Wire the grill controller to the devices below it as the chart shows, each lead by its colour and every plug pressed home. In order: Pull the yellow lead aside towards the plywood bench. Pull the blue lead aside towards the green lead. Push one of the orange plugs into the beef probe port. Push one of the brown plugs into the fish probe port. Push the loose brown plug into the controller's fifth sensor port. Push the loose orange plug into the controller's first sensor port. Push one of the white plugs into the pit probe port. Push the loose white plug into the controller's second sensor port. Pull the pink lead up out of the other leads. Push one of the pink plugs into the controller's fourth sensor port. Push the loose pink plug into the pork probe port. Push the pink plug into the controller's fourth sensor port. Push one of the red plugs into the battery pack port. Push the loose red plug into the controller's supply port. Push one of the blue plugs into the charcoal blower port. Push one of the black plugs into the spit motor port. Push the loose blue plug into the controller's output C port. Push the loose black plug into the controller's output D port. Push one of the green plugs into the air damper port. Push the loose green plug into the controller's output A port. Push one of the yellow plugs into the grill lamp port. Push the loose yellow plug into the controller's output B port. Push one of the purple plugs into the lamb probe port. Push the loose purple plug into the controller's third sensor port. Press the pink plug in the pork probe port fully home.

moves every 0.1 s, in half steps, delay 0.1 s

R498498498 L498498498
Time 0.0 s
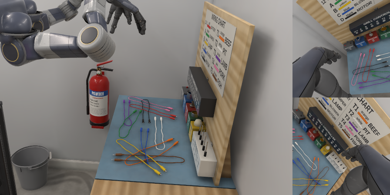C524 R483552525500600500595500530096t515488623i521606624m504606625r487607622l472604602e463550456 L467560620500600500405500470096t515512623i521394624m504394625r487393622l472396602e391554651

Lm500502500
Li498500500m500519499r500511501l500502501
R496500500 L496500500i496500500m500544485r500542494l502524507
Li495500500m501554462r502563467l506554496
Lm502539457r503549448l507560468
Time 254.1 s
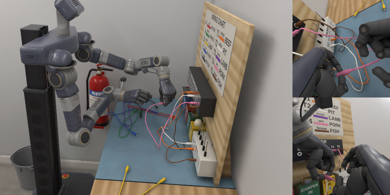C524 R516650574594535498523433430011t517528606i518565608m506544574r490540566l478539559e430683530 L533657576499600504464496593000t518464605i519444607m507455563r490457556l478458551e485633658

R536522501509512489500
R534518499507508493500
R527514494 Lt502486493
R517510494500502500500e514494497
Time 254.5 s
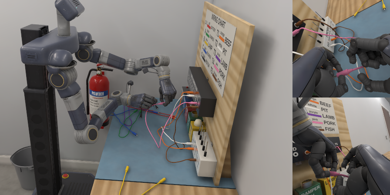C524 R525654574596527492511436424011t517528606i518565608m506544574r490540566l478539559e439681532 L533657576499600504464496593000t518464605i519444607m507455563r490457556l478458551e485633658

R509504495
hold
R498500500
Rt500504500i500496500
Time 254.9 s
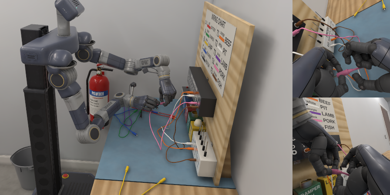C524 R527656573596527491511436424011t517528606i518565608m506544574r490540566l478539559e440680532 L533657576499600504464496593000t518464606i519444607m507455563r490457556l478458551e485633658

Rt500505500i500495500
Ri500495500
Ri501495500
Rt500502500i501495500
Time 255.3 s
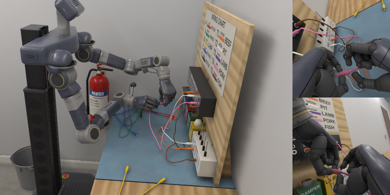C524 R527656573596527491511436424005t517532607i518561608m506544574r490540566l478539559e440680532 L533657576499600504464496593000t518464606i519444607m507455563r490457556l478458551e485633658

Rt500502500i501495500
Rt500503500i500495500
Rt500503500i500495500
Rt500503500i500495499
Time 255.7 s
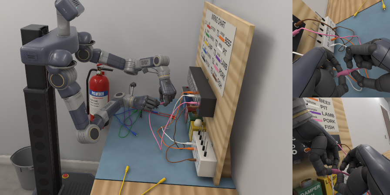C524 R527656573596527491511436424000t517535607i519555608m506544574r490540566l478539559e440680532 L533657576499600504464496593000t518464606i519444607m507455563r490457556l478458551e485633658

R498498500t501502498i501496498
Rt501509494i502490493m500500498r500500498l501501498
Rt502516490i504484489m500500497r500500497
Rt502518489i503482487m500500497l501500497 Lt501489495i503512492
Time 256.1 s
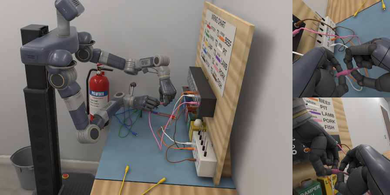C524 R527656573596527490511436424000t518536606i521553608m506544573r490540564l479540558e440680532 L533657576499600504464496593000t518465606i519444607m507455563r490457556l478458551e485633658

Rm500500497r500500497l500500498 Lt500496498i501504497
Rt503518489m500500497r500500497l500500498 Lt500501500i500499500
Rm500500497r500500497l500500498 Lt500502500i500498500
Ri504482487m500500497r500500497l501501498 Lt500503500i500497500
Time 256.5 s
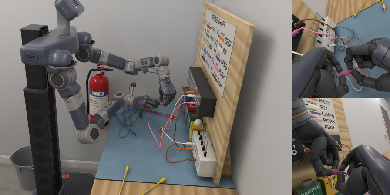C524 R527656573596527491511436424000t517537606i519553608m506544570r490540561l479540555e440680532 L533657576499600504464496593002t518466607i518443608m507455563r490457556l478458551e485633658

Lt500504499i500496499
Rm500500497r500501497l500501498 Lt499505501i499494500m500501505r500502503l501502503
Lt499503500m500501506r501503504l501503504
L498496500t499500500m500500506r500502506l500501503
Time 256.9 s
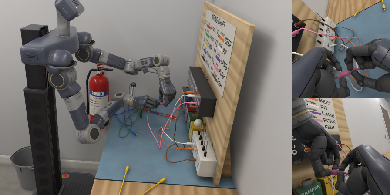C524 R527656573596527491511436424000t517537606i519553609m506545567r490541558l479541553e440680532 L533657576499600503464496593010t518471607i518437607m507456566r490458558l478459552e485633658

Rt503519488i504482486m500500497r500501499l500501498 L498482502m500500506l500501502
R498500498 L498464504m500501505r500500502l500500502
R499502486502502500500 L497446514r500500502e508468505
R499508470m500500498r500501499 L498438526r500500502l501500502e507464513
